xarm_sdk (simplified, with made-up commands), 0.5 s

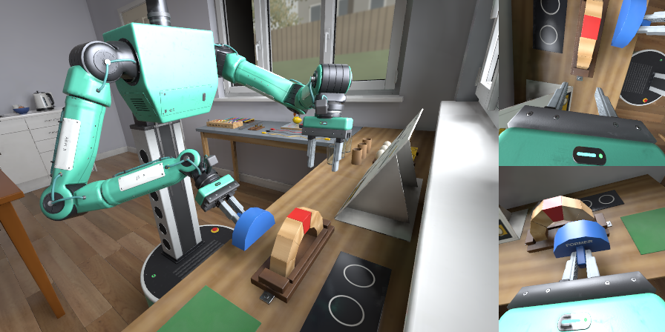R 516 -192 83, 81 -3 -58, -4 -100 -1, 16. L 656 -13 194, 0 -19 -98, -100 0 0, 54. Base. Camera 867 -570 430, -59 72 -37, 79 61 -8
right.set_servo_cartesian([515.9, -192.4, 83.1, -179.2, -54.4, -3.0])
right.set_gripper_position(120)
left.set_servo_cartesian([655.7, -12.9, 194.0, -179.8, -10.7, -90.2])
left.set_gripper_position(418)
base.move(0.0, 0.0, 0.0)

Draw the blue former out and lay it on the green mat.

right.set_servo_cartesian([509.6, -314.3, 74.9, -179.4, -54.7, -9.5])
right.set_gripper_position(3)
left.set_servo_cartesian([655.8, -13.4, 193.9, -179.8, -10.6, -90.2])
